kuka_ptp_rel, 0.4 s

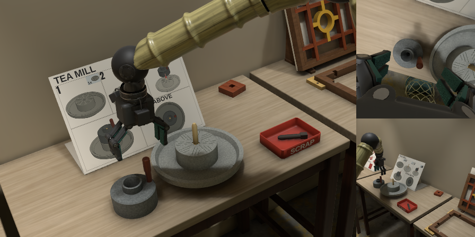R joints 137 3 39 85 -28 -61 55, 778 85 165, 1 6 -100, -21 -98 -6, 112. Torso joints 466. Camera -41 592 858, 66 -52 -54, -66 -74 -9

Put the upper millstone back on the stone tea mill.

PTP_REL {A1 -0.49, A2 -1.29, A3 0.46, A4 -0.71, A5 0.66, A6 0.65, A7 0.48}
